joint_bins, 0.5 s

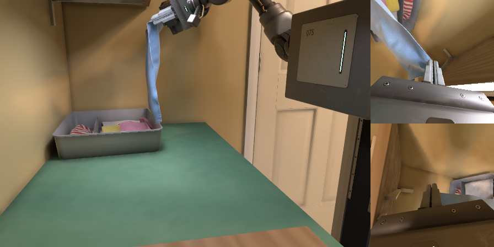R joints 154 31 -142 128 -80 -32 82, 570 -416 418, 81 -50 -30, -50 -33 -80, 2. L joints 131 -7 -101 98 -51 -34 111, 562 -189 414, 80 -52 -30, 51 33 79, 2. Torso joints 637. Base. Camera 617 674 301, -16 -96 -24, -99 16 0

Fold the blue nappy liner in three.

119 125 124 126 126 105 139 1 124 126 122 127 132 111 125 0 128 128 128 128
